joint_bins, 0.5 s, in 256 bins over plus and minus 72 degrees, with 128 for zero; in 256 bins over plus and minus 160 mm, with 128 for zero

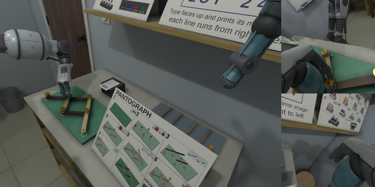R joints 149 38 -81 117 -92 115 -78, 591 -98 522, 0 -1 -100, 87 -50 0, 119, tips 21 -14 152, 30 130 154, 6 130 155. L joints 104 97 -94 88 125 -91 -122, 412 692 69, 2 0 -100, 29 96 0, 17, tips 22 -40 153, 33 -78 155, 9 -77 154. Torso joints 434. Base. Camera 334 -136 609, 48 66 -58, 83 -56 6

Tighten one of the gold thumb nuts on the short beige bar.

128 128 128 128 128 128 128 255 128 128 128 128 128 128 128 128 128 125 121 133 131 108 109 93 3 128 129 128 128 128 128 128 127 128 128 128 128 128
